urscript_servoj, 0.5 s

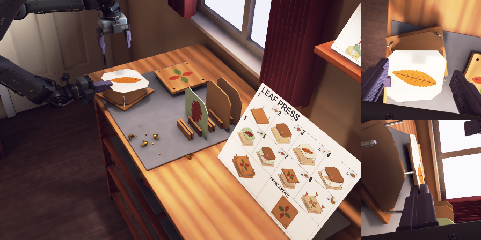R joints -45 -7 -18 81 0 42 73, 213 -39 106, 97 19 -16, 16 3 99, 1. L joints -14 3 -30 118 -16 -105 -40, 281 55 204, 0 0 -100, 100 6 0, 94. Torso joints 765. Base. Camera -77 -1310 1024, 32 69 -65, 91 -42 1
servoj([-0.7769, -0.1177, -0.3145, 1.4110, 0.0048, 0.7254, 1.2686]) # right
rq_move(252) # right
servoj([-0.2453, 0.0537, -0.5278, 2.0614, -0.2861, -1.8344, -0.7060]) # left
rq_move(1) # left
set_torso([0.765])
set_base([0.000, 0.000, 0.0000])

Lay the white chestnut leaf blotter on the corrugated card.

servoj([-0.7035, 0.0006, -0.3562, 1.3911, -0.0831, 0.6655, 1.2765]) # right
rq_move(255) # right
